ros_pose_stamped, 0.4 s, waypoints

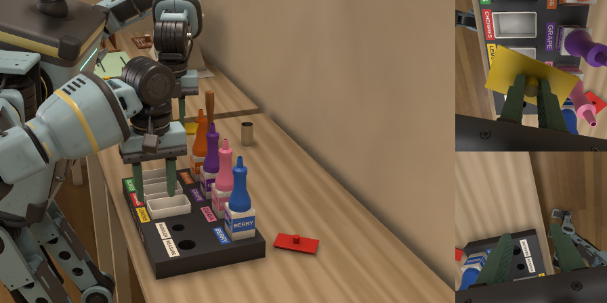R 349 -434 292, 0 0 -100, -94 -35 0, 45. L 345 -47 264, 1 0 -100, 99 12 1, 16. Base. Camera 509 -1392 829, -3 90 -43, 100 3 -1
right_pose: {position: {x: 0.3492, y: -0.4335, z: 0.2921}, orientation: {x: 0.822, y: -0.570, z: 0.000, w: 0.000}}
right_gripper: {position: 0.0452}
left_pose: {position: {x: 0.3449, y: -0.0473, z: 0.2645}, orientation: {x: 0.663, y: 0.749, z: 0.005, w: 0.003}}
left_gripper: {position: 0.0159}
base: {forward: 0.0000, left: 0.0000, turn_left: 0.000}

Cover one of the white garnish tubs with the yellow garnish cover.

right_pose: {position: {x: 0.3489, y: -0.4333, z: 0.2931}, orientation: {x: 0.822, y: -0.570, z: 0.003, w: 0.001}}
left_pose: {position: {x: 0.3240, y: -0.0885, z: 0.1662}, orientation: {x: 0.549, y: 0.836, z: 0.002, w: 0.006}}
left_gripper: {position: 0.0110}
